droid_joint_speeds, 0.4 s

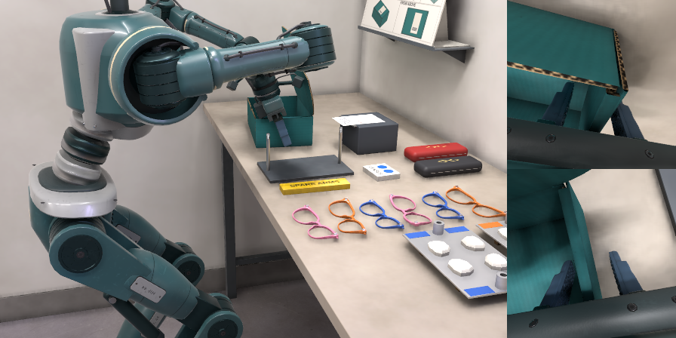R joints 97 5 -106 99 -104 82 -66, 434 31 26, 32 -11 -94, -31 -95 1, 48. L joints 108 55 -123 108 83 -53 37, 503 247 27, 32 -12 -94, 31 95 -1, 48. Torso joints 255. Base. Camera -207 -1229 484, 37 85 -36, 91 -40 -1

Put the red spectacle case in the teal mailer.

[0.35, 0.07, 0.37, 0.20, 0.45, 0.33, 0.00, 0.56, 0.48, 0.19, 0.18, 0.16, 0.47, -0.61, -0.20, 0.57, 0.000, 0.000, 0.000, 0.000]
